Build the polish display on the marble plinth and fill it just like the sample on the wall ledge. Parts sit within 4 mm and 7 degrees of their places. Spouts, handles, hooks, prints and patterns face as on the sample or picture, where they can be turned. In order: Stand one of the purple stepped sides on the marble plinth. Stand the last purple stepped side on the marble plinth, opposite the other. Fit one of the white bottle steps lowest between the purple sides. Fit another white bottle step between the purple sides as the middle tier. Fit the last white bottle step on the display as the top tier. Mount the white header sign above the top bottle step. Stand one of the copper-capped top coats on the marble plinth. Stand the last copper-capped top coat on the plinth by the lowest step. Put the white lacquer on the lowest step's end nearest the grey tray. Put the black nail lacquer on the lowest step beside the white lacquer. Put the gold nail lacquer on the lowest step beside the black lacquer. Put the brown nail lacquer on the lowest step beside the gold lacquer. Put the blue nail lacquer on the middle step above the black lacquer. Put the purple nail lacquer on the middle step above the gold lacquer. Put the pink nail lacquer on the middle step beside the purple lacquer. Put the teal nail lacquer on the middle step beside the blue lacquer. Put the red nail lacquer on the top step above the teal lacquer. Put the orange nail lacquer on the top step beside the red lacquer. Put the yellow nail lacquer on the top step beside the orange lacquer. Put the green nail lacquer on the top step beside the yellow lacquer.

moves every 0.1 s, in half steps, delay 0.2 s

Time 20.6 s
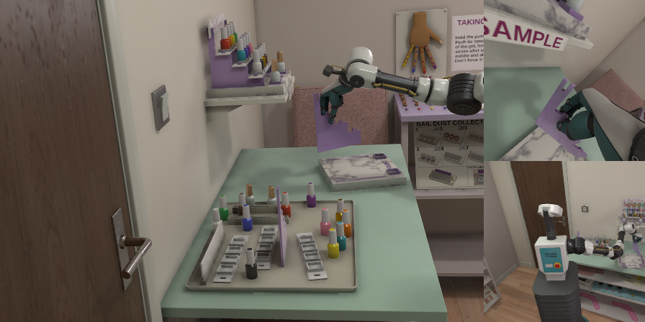C518 R563619728488599498458497591000t516539625i524555625m507552625r490543556l478541551e650593672

R529532537504522498500
R517522516502512499500
R509510504
hold
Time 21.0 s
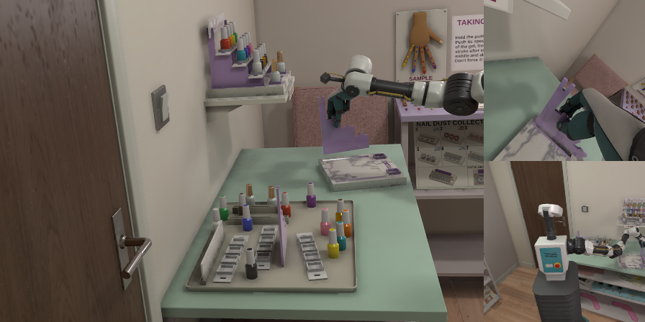C518 R569627739489599502477496597000t516539625i524555625m507552625r490543556l478541551e648594670

hold
R503496496
hold
hold
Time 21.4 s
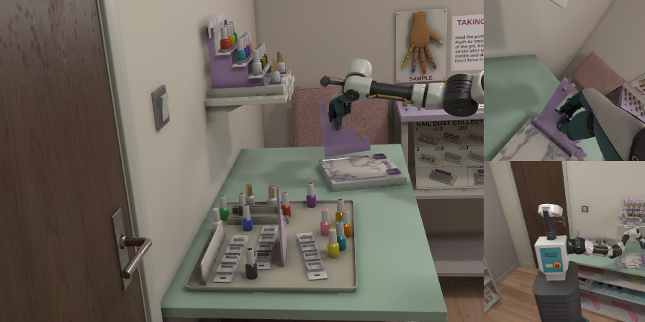C518 R569628739489599502478496597000t516539625i524555625m507552625r490543556l478541551e648594670

Rt498516495
hold
hold
hold
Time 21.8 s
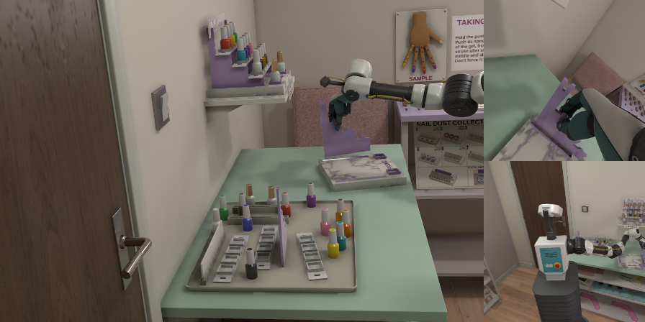C518 R569628739489599502478496597000t515538625i524555625m507552625r490543556l478541551e648594670

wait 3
R505496497
R504500498495500498500
R503504496
R500506496495500498500
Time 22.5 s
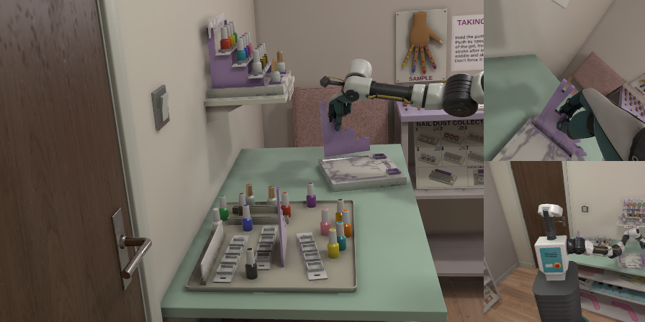C518 R569629739489599502478496597000t515538625i524555625m507552625r490543556l478541551e648594670

R500508496
R501506497
R501506497
R498504496
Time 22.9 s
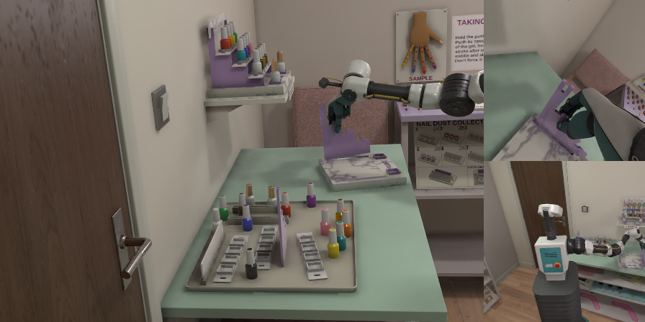C518 R568631739490600499478499597000t515538625i524555625m507552625r490543556l478541551e645593668

R495502496
R498504496501500502500
R505504497501500506500
R511506499499500507500
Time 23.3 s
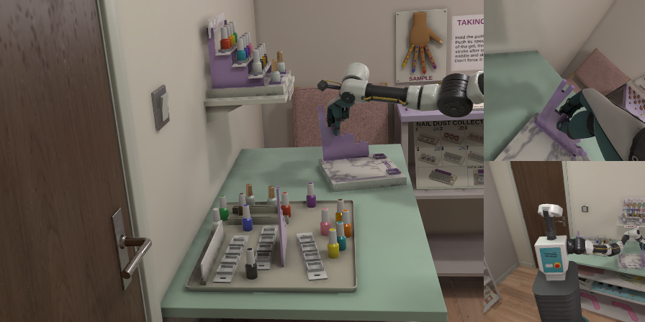C518 R567633739490600499478499597000t515538625i524555625m507552625r490543556l478541551e643593667

R513504500499500507500
R512506498499500507500
R512506496501500506500
R507506496
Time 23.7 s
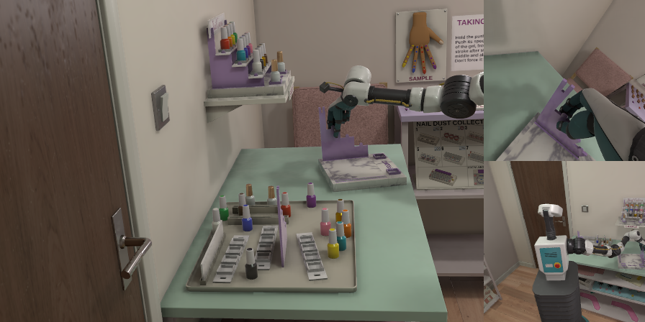C518 R568635739486599498478499597000t515538625i524555625m507552625r490543556l478541551e648595669

R504506495
hold
hold
hold
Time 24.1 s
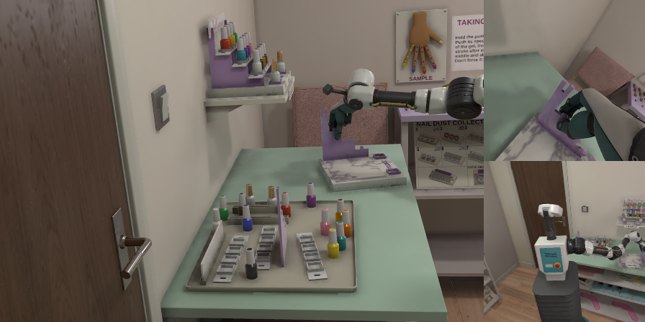C518 R569637739484599499478498597000t515538625i524555625m507552625r490543556l478541551e650597670

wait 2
R504498498t498512496i499496499m499492496
Rt499503499i500499500m500498499
Rt500499500i500501500m500501500
Rt500497500i500503500m500503500
Rt500495500i500505500m500506500
